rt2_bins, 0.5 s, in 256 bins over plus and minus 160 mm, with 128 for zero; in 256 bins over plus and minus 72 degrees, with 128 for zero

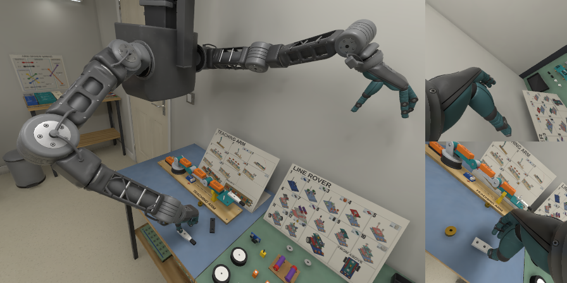R 328 -247 914, 0 0 -100, 14 99 0, 34, tips 16 22 124, 24 71 125, 6 71 125, -10 40 66. L 790 54 1452, 14 25 -96, -99 2 -14, 96, tips 15 12 123, 21 -106 124, 4 -106 125, -13 -107 122. Base. Camera 633 -673 1591, -41 78 -47, 85 51 10

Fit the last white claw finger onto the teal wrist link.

0 118 130 107 128 129 128 178 127 131 128 128 126 128 129 126 128 128 129 128 128 128 128 128 128 128 0 128 128 128 128 128 128 128 128 128 128 128 128 128 128 128
